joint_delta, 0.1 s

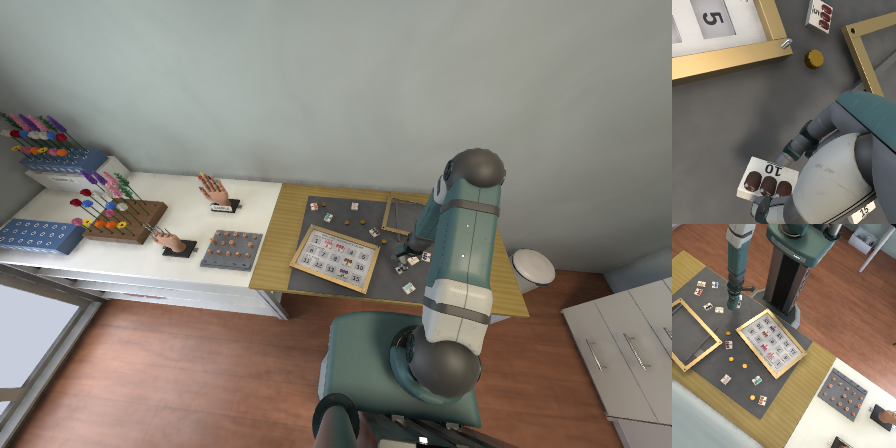R joints 9 57 119 -7 -23, 427 -57 75, -43 -17 -89, 87 18 -46, 17, tips 16 24 124, 15 69 125, 7 44 63. Torso joints 807. Base. Camera 11 181 967, 56 6 -83, 11 -99 0

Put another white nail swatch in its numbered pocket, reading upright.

R429524410676310485t501508498i501492499m500500500 B500500500
